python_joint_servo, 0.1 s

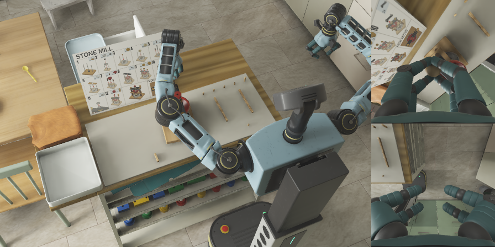R joints 126 72 -97 102 -72 114 -57, 407 -359 297, 0 0 -100, 1 -100 0, 34, tips 19 -25 109, 19 25 110, -19 25 109, -19 -26 110. L joints 107 33 -94 61 -80 100 -115, 584 241 232, 1 0 -100, -80 -60 -1, 0, tips 20 2 128, 19 -7 131, -19 -4 129, -19 5 130. Torso joints 713. Base. Camera -533 636 1649, 51 -21 -83, -37 -93 1
right.servo_j([2.204, 1.249, -1.691, 1.786, -1.258, 1.991, -0.990])
right.gripper.move(0.034)
right.move_thumb(0.019, -0.025, 0.109)
right.move_index(0.019, 0.025, 0.110)
right.move_middle(-0.019, 0.025, 0.109)
right.move_ring(-0.019, -0.026, 0.110)
left.servo_j([1.860, 0.570, -1.644, 1.057, -1.401, 1.753, -2.001])
left.gripper.move(0.000)
left.move_thumb(0.020, 0.002, 0.128)
left.move_index(0.019, -0.007, 0.131)
left.move_middle(-0.019, -0.004, 0.129)
left.move_ring(-0.019, 0.005, 0.130)
torso.move(0.713)
base.move(0.000, 0.000, 0.000)

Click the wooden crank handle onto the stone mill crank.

right.servo_j([2.205, 1.244, -1.690, 1.781, -1.257, 1.993, -0.989])
right.move_thumb(0.019, -0.027, 0.110)
right.move_index(0.019, 0.025, 0.109)
left.servo_j([1.855, 0.571, -1.647, 1.055, -1.398, 1.755, -2.003])
left.move_thumb(0.019, -0.024, 0.109)
left.move_index(0.019, 0.036, 0.092)
left.move_middle(-0.019, 0.035, 0.094)
left.move_ring(-0.019, -0.036, 0.093)
torso.move(0.712)
